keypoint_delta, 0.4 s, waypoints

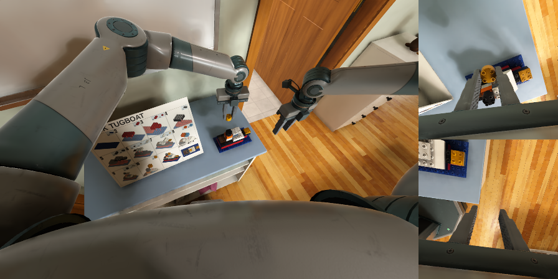R 323 571 370, 0 100 0, 93 0 37, 45. L 95 593 462, 1 100 0, 99 -1 13, 30. Base. Head -5 61. Camera 719, 0 87 49, 100 0 0

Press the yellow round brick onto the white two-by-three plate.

R501500500 L513484474470499484531499514 B500500500
